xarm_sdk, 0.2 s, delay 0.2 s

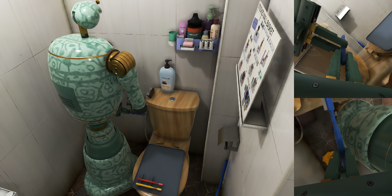R 271 -74 222, -25 -5 -97, -96 -14 26, 10. L 263 -31 215, 17 -99 0, -48 -8 -87, 11. Base. Camera -608 -885 1228, 64 49 -60, 56 -83 -7
right.set_servo_cartesian([271.3, -74.1, 222.2, 165.0, -0.4, -81.3])
right.set_gripper_position(81)
left.set_servo_cartesian([263.1, -30.8, 214.6, -90.0, -29.3, -170.5])
left.set_gripper_position(84)
base.move(0.0, 0.0, 0.0)

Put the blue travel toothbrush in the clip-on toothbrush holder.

right.set_servo_cartesian([270.7, -73.5, 221.8, 165.0, -0.4, -81.3])
right.set_gripper_position(266)
left.set_servo_cartesian([262.9, -31.2, 214.9, -90.0, -29.4, -170.3])
left.set_gripper_position(1)
